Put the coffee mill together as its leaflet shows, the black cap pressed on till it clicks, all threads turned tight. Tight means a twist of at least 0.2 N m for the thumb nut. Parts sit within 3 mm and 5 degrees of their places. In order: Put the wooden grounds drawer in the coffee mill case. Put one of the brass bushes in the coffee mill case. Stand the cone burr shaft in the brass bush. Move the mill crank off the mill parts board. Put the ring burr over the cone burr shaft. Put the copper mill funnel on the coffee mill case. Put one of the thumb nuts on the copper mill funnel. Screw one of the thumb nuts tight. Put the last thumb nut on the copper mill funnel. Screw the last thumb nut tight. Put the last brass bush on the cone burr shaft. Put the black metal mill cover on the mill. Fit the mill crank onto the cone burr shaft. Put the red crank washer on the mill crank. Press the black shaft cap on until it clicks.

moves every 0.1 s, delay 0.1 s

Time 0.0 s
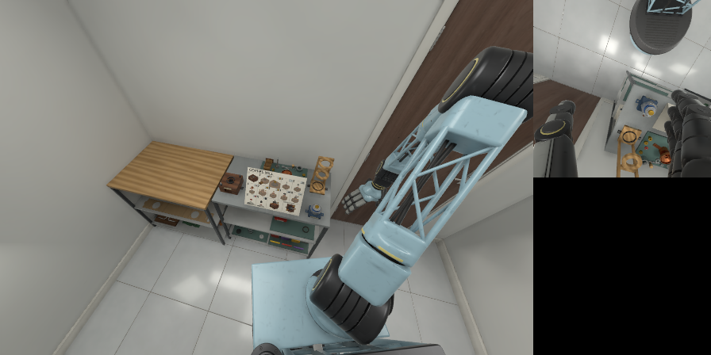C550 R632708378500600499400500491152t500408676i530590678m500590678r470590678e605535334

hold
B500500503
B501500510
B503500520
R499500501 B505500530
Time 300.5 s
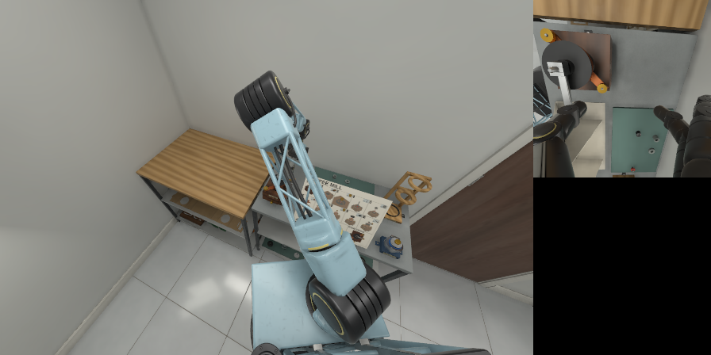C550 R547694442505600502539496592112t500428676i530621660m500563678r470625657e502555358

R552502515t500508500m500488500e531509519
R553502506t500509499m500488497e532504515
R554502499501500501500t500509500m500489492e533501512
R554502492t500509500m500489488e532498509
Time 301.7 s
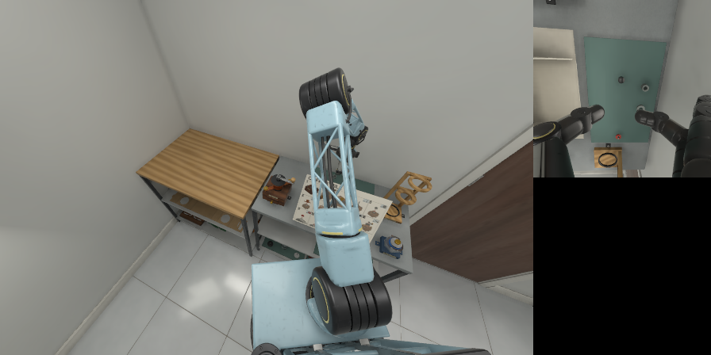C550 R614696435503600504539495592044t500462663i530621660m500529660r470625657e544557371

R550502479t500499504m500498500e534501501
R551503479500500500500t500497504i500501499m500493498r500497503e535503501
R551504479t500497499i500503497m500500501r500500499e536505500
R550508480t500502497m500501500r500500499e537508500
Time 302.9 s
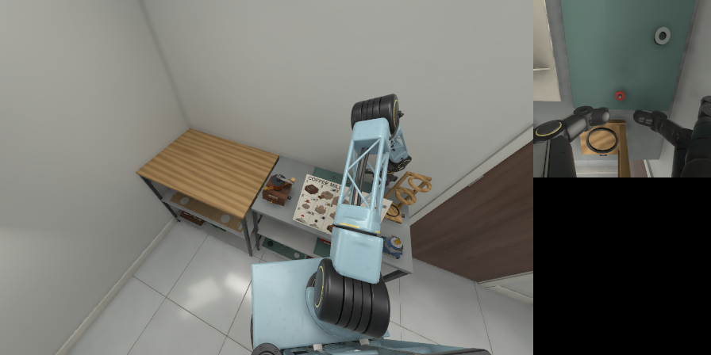C550 R665723415502600504539496592034t500469658i530624657m500527660r470625656e586576376

R500511500
R499505500
R500501500
hold
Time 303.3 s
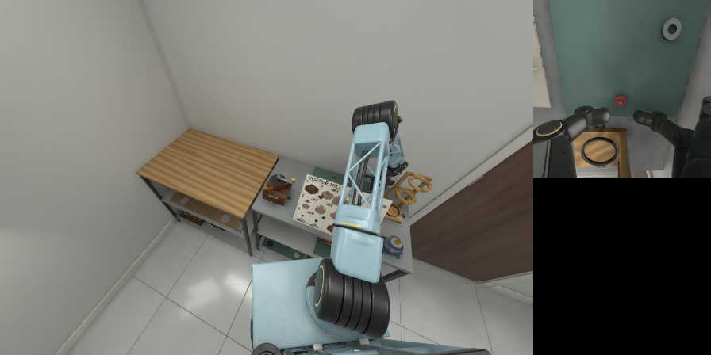C550 R665729415502600504539495592034t500470658i530625657m500527660r470625656e588580377

hold
hold
R499502500
R499505500
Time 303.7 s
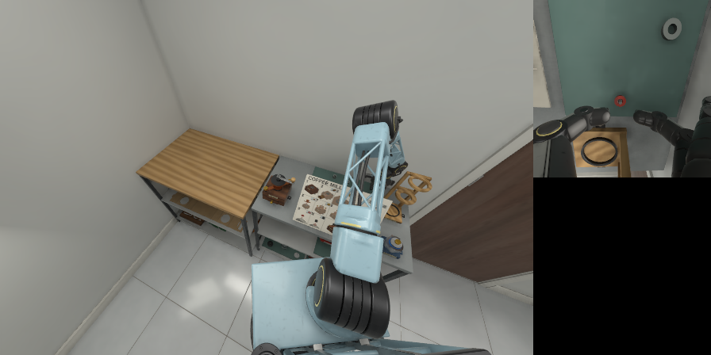C550 R665729415502600505539495592034t500470658i530625657m500527660r470625656e588579377

R499511500
R499517501
R499519501
R499517500
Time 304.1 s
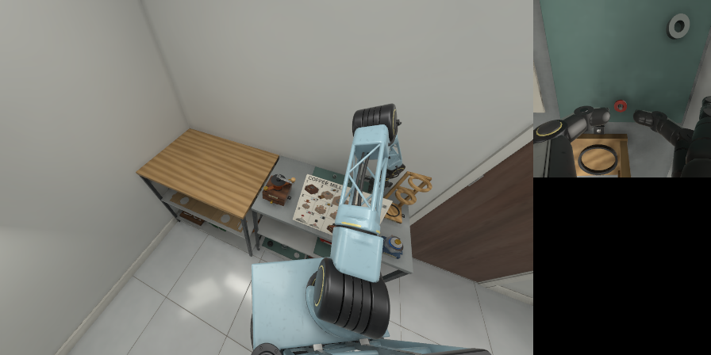C550 R665735415502600504539495592034t500470658i530625657m500527660r470625656e589582378

R499511500
R500505500
hold
R500500500
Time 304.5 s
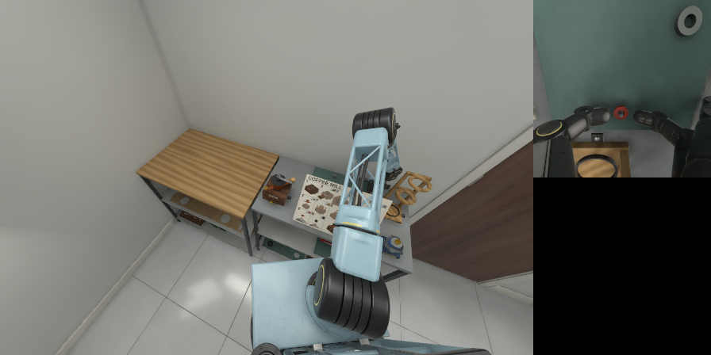C550 R665739415502600505539495592034t500470658i530625657m500527660r470625656e591586378

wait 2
R500500500t500503500m500497500
Rt500506500m500493500
Rt500510500m500490500
Rt500511500m500495500
Rm500495500
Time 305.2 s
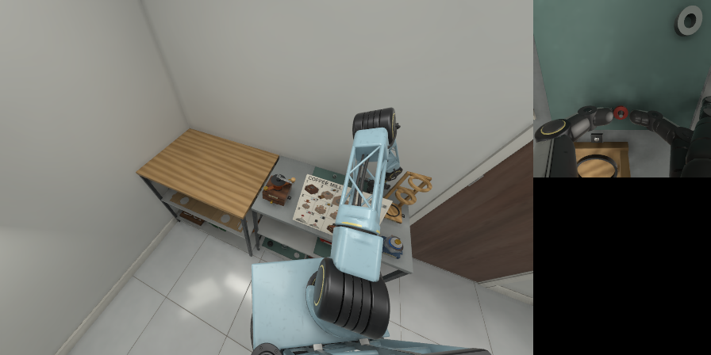C550 R665739415502600505539495592020t500476658i530625657m500520660r470625656e591586378

Rt500501500m500496500
Rt500497499i500499501m500497499r500499501
Rt500498497i500495504m500495497r500493506
Ri500493506
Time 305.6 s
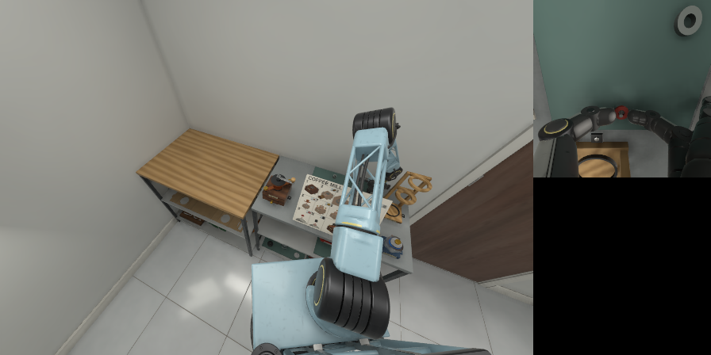C550 R665739415502600505539495592016t500478659i530625657m500518660r470625657e591586378

Rt500504498i500493506m500495498r500492506
Ri500492506r500492506
Ri500492506r500492506
Ri500492506r500492505
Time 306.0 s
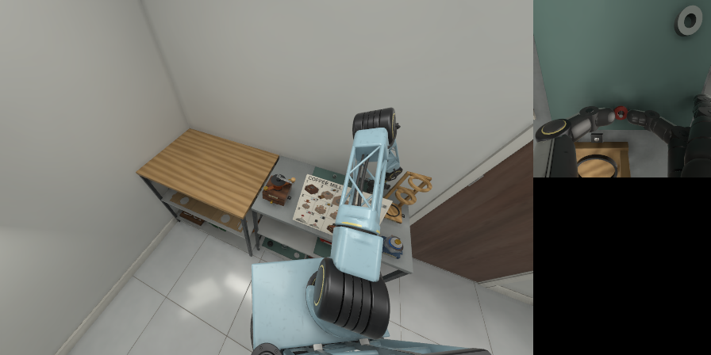C550 R665739415502600505539495592016t500478658i530615665m500517660r470615665e591586378

R500498500i500492505r500492505
R500496500i500494504r500492505
R499489500r500492504
R499479500t500503499i500496502r500494503e491488499
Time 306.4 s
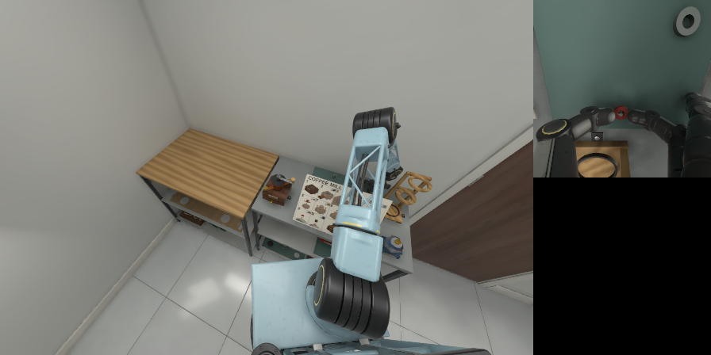C550 R665738415502600505539495592016t500478658i530607670m500517660r470605671e591585378

R493468502
R482462504
R470465507i500497501
R457475510
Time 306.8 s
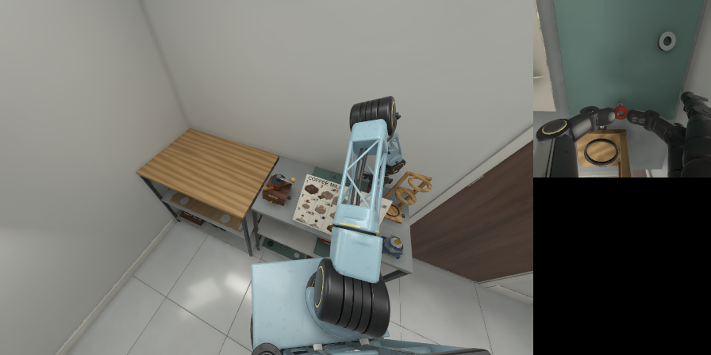C550 R660724416502600505539494592016t500478658i530603672m500517660r470601673e585576377

R449484512e458482501
R446487513
R446488513
R447488512
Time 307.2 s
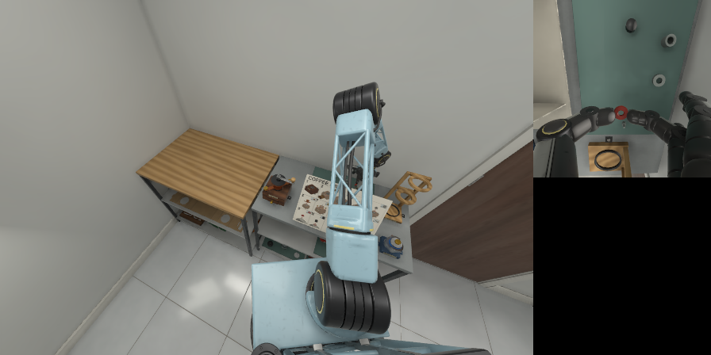C550 R638717421502600505539494592016t500478658i530601673m500517660r470600673e569567376

R447489512e459489497
R446489512
R446489513
R447488512
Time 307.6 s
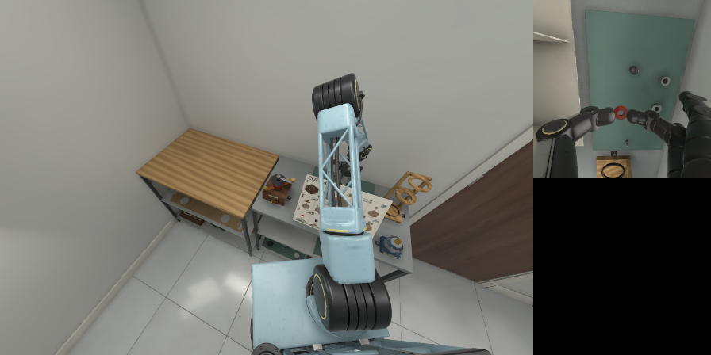C550 R615712426502600505539494592016t500478658i530601673m500517660r470600673e552561373

R447489513e460493493
R447489513e459495493
R446489512
R447489512
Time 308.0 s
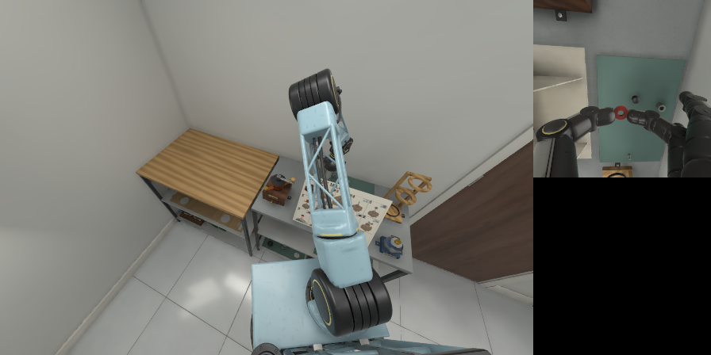C550 R592707431502600505539495592016t500478658i530601673m500517660r470600673e535557370

R447489513
R447488513e465499489
R447488513e464500488
R446489512
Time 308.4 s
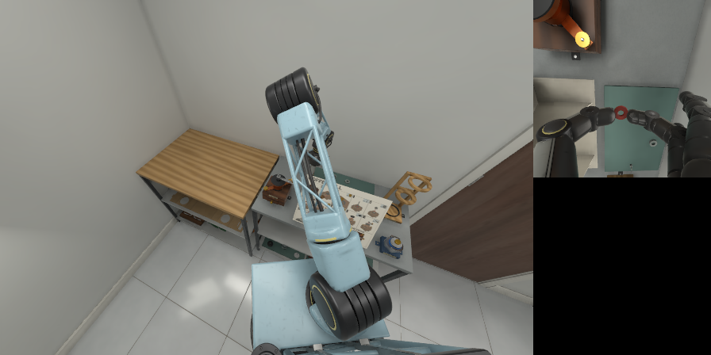C550 R569702437502600505539495592016t500478658i530601673m500517660r470600673e519555365

R447489510
R447488506
R448488496499500501500e470494480
R450488483e470489475
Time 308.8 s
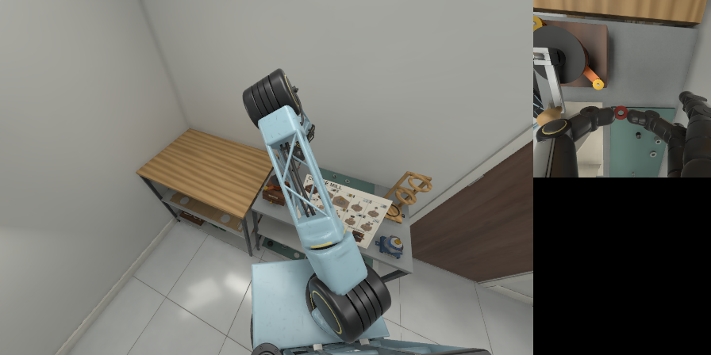C550 R546697440502600505539495592016t500478658i530601673m500517660r470600673e505554358

R455488473
R461488468
R468491468
R475493475
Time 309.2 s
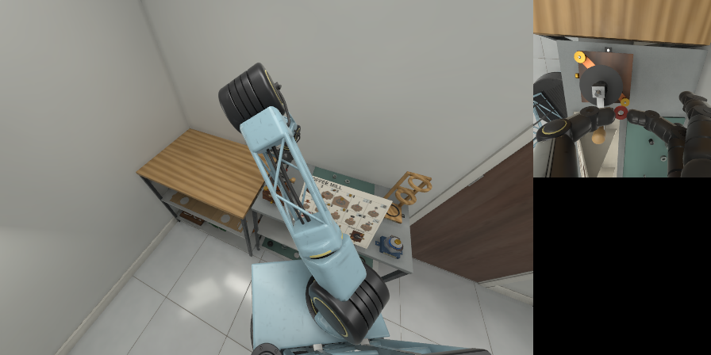C550 R528692428502600504540495592016t500478658i530601673m500517660r470600673e495547347

R484497484
R493501493
R498503498
R500502500
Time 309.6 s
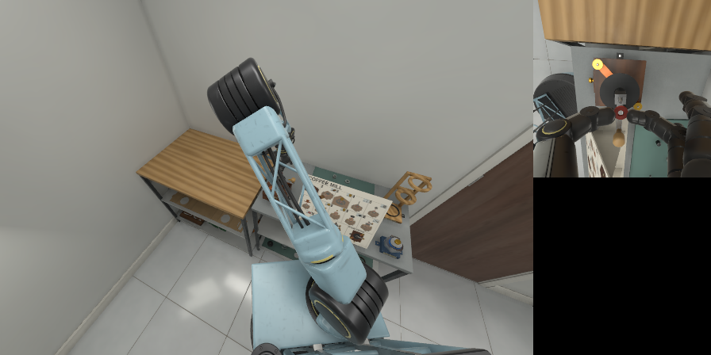C550 R522691422502600504539495592016t500478658i530601673m500517660r470600673e491543340

hold
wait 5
R499501501
R497503501500500499500
R495506502
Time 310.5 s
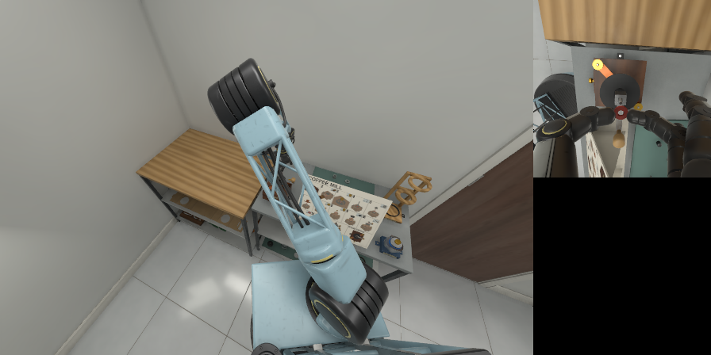C550 R522692422502600504539496592016t500478658i530601673m500517660r470600673e491544340

R494508502501499499500
R496509502
R499509501500500500500i500499501m500494497
R500509500e496507504
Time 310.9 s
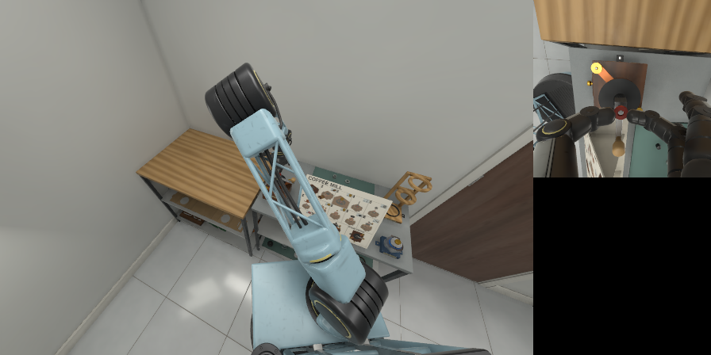C550 R520695423503600504539495592016t500478658i530601673m500517660r470600673e489546341

R500508500
R500505500
R500502500
hold
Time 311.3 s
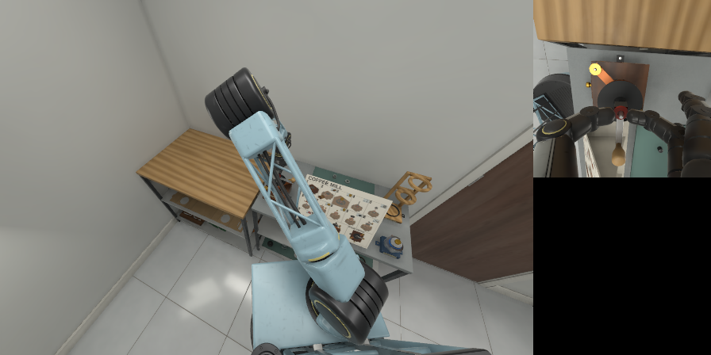C550 R520698423503600504539495592016t500478658i530600674m500517660r470600673e488548343

hold
hold
Rt500501500m500497499
Rt500500501m500499500
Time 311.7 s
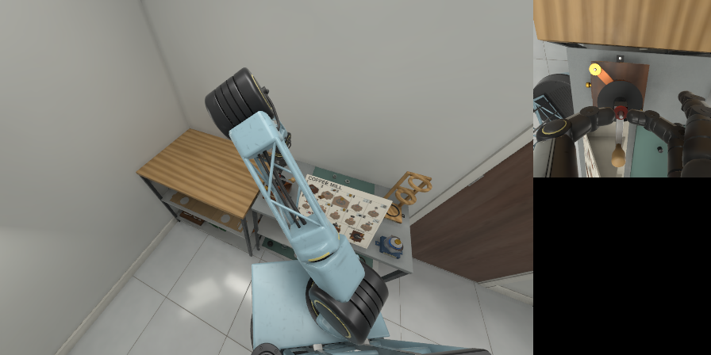C550 R519698423503600504539495592016t500478658i530600674m500517660r470600673e488548343

Rt500499500m500501500
hold
Rt500498500m500502500
Rt500498500m500502500
Rt500495500i500505498m500506500r500504498
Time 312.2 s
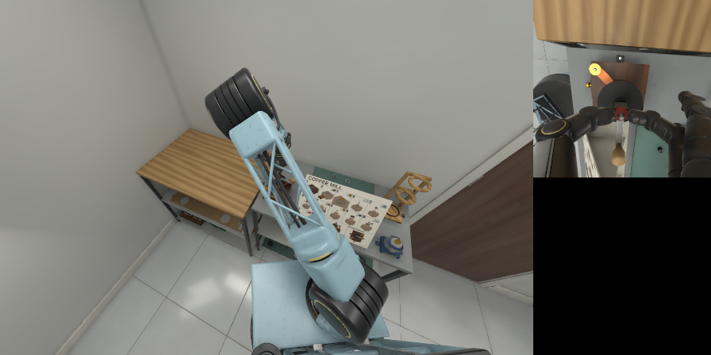C550 R519699423503600504539495592019t500476659i530600674m500518660r470600673e488548343

Rt500497499i500514491m500506500r500513492
Ri500516490r500515490
Ri500514490r500514490
Ri500512491r500510493
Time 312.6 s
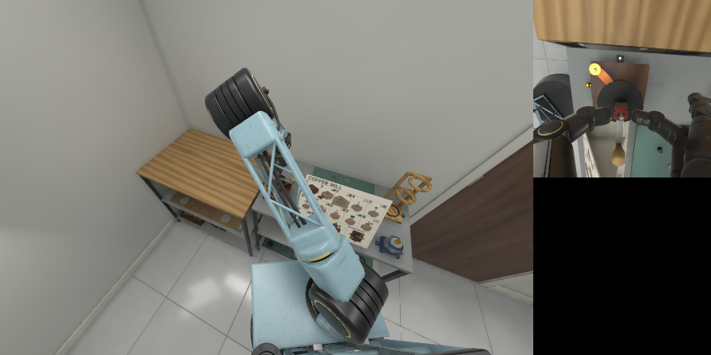C550 R519699423503600504539495592027t500473658i530614666m500524660r470613666e488548343

Ri500508493
Ri500506495r500505497
Rr500505497
hold
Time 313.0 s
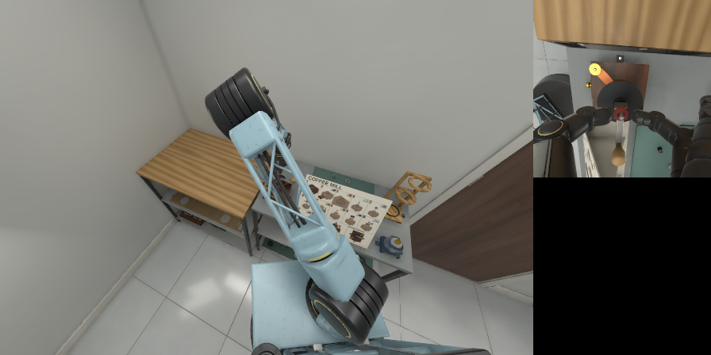C550 R519699423503600504539495592028t500473658i530624658m500524660r470622659e488548343

hold
R500497500t500497500m500504500
R501493500t500496500m500505500r500501499
R501485500
R503479502500499500500
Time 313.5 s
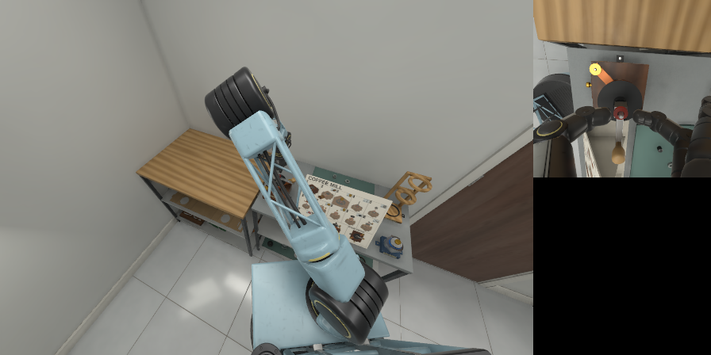C550 R520697423503600504539495592033t500471658i530625657m500527660r470623658e488547342

R512482510500498500500r500502498
R523490520500498500500
R533497528499497500500
R539499532500496500500e521512527
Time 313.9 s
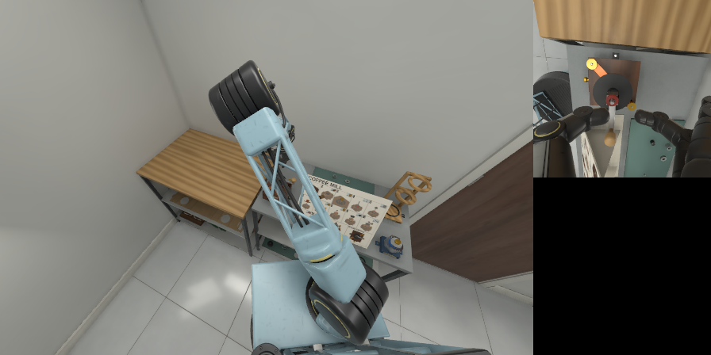C550 R525690428503600505537495593037t500469657i530625657m500529660r470623659e492545343

R545500529500497501500e525512527
R549500524500497501500e529510526
R553500516501496500500e532505521
R555500508501496500500e533501517
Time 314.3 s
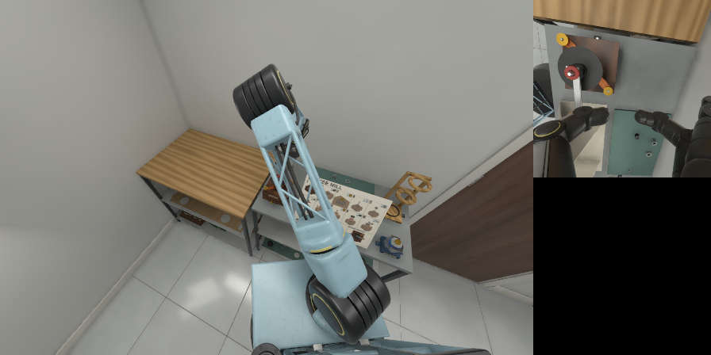C550 R543690439502600503532496595037t500469657i530625657m500529660r470623659e503550354

R556500501501496500500e534499514
R557499498501497500500e534498512
R556500496500497500500
R555501496500496500500
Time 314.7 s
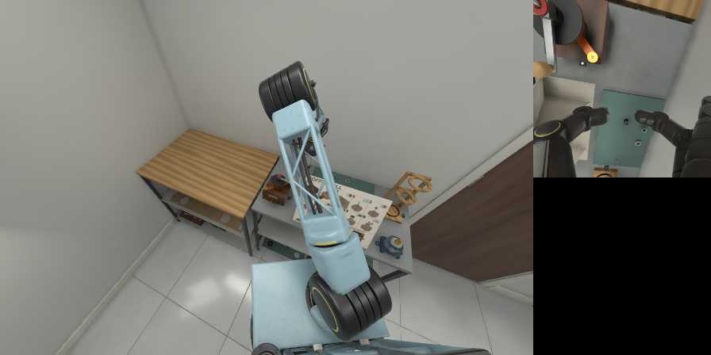C550 R567690441502600504526495596037t500469657i530625657m500529660r470623659e517550361

R555506497500496500500
R555511497500496500500e535509514
R550521497500495500500e533515516
R544530497501495500500e533519517
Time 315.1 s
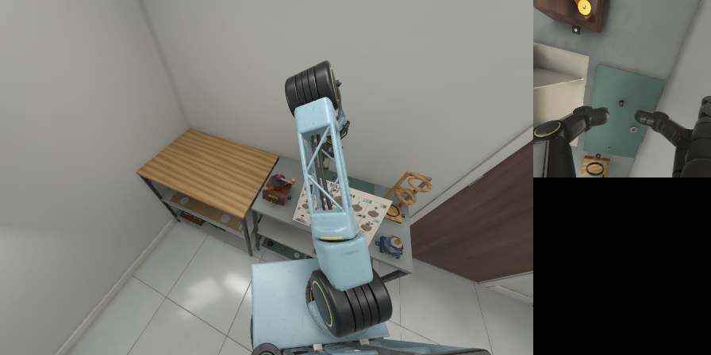C550 R591693440501600504520496598037t500469657i530625657m500529660r470623659e533552367

R536540498501495499500e531523518
R527547498500496499500e528527519
R516550499500496500500e522530518
R508550499501497500500e517530516
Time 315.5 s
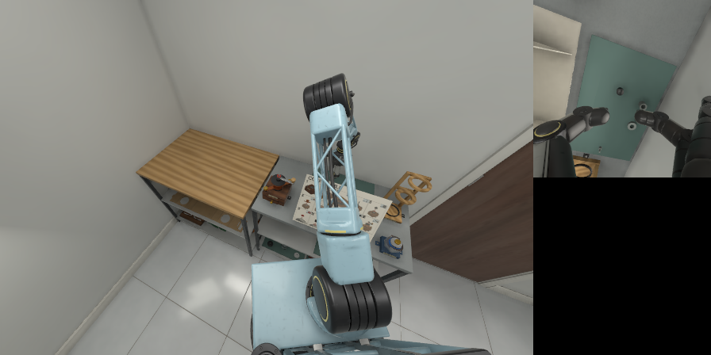C550 R606709439501600504513496599037t500469657i530625657m500529660r470623659e546563375

R502542499501498500500e512526513
R500532500501498500500
R499519500
R500509499
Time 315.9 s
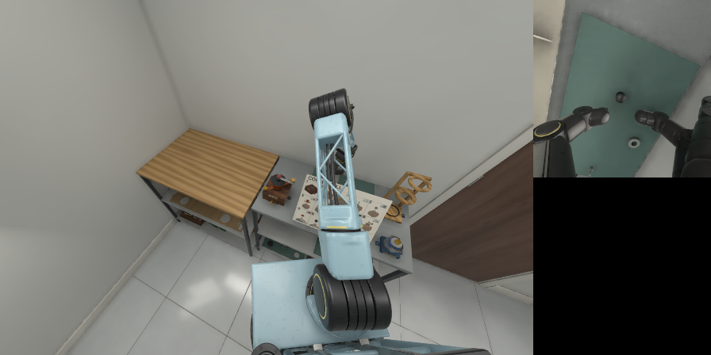C550 R609727439500600504509496600037t500469657i530625657m500529660r470623659e552574381

hold
R499501500
hold
hold
